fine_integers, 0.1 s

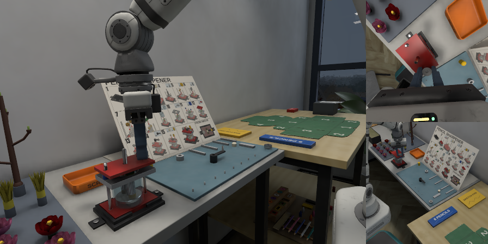R 500 167 109, -1 0 -100, 76 -65 -1, 23. Camera 184 458 245, 57 -80 -19, -82 -58 -5
50048,16741,10897,-28550,-13038,164,2347

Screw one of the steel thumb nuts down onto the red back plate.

50070,16715,10980,-30074,-8934,159,3847
